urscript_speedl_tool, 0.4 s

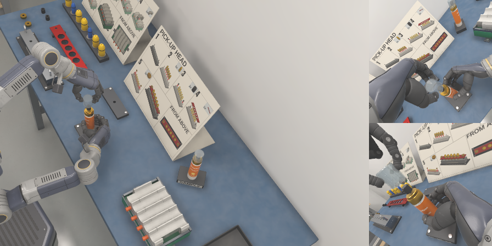R -160 1329 897, -53 29 79, 83 -1 56, 29, tips 15 26 124, 21 69 125, 4 70 126, -12 68 122, -28 67 109. L -161 1205 902, 0 100 0, -98 0 -18, 26, tips 14 -24 124, 24 -66 125, 6 -65 125, -10 -42 56, -22 -41 51. Base. Camera 2268, 12 82 57, 99 -14 0

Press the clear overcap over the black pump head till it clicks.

speedl(in_tool([0.000, 0.000, 0.000, 0.00, 0.00, 0.00]), a=5) # right
rq_move(218) # right
set_thumb([0.000, 0.000, 0.000]) # right
set_index([0.000, 0.000, 0.000]) # right
set_middle([0.000, 0.000, 0.000]) # right
set_ring([0.000, 0.000, 0.000]) # right
set_little([0.000, 0.000, 0.000]) # right
speedl(in_tool([0.001, -0.001, 0.017, 0.00, 0.00, 0.00]), a=5) # left
rq_move(225) # left
set_thumb([0.000, 0.000, 0.000]) # left
set_index([0.000, 0.000, 0.000]) # left
set_middle([0.000, 0.000, 0.000]) # left
set_ring([0.000, 0.000, 0.000]) # left
set_little([0.000, 0.000, 0.000]) # left
set_base([0.000, 0.000, 0.000])
